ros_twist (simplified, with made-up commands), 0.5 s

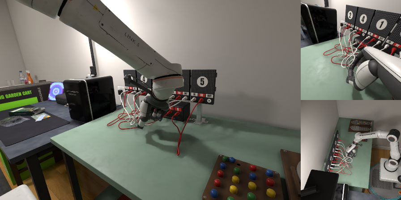R 560 -3 816, -19 37 -91, 89 46 1, 0, tips 26 58 154, 26 76 156, 9 64 88, -15 61 79, -31 59 72. Base. Camera 131 -386 1097, 77 58 -28, 59 -81 -6

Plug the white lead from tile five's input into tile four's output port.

twist: {linear: {x: 0.002, y: -0.001, z: 0.039}, angular: {x: 0.00, y: 0.00, z: 0.00}}
gripper: {position: 0.000}
thumb: {thumb_x: 0.000, thumb_y: 0.000, thumb_z: 0.000}
index: {index_x: 0.000, index_y: 0.000, index_z: 0.000}
middle: {middle_x: 0.000, middle_y: 0.000, middle_z: 0.000}
ring: {ring_x: 0.000, ring_y: 0.000, ring_z: 0.000}
little: {little_x: 0.000, little_y: 0.000, little_z: 0.000}
cmd_vel: {linear: {x: 0.000, y: 0.000}, angular: {z: 0.000}}
